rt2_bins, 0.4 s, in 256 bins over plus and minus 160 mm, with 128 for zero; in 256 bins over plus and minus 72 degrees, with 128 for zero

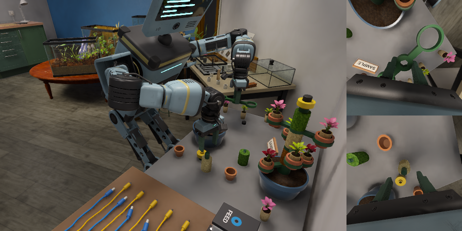R 504 -198 837, 1 0 -100, -31 -95 0, 63. L 471 167 885, 0 0 -100, -53 85 0, 39. Base. Camera 800 -826 1373, -52 69 -50, 81 59 -2

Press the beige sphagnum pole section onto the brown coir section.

0 128 128 128 128 128 128 109 107 82 172 129 128 130 174 128 128 128
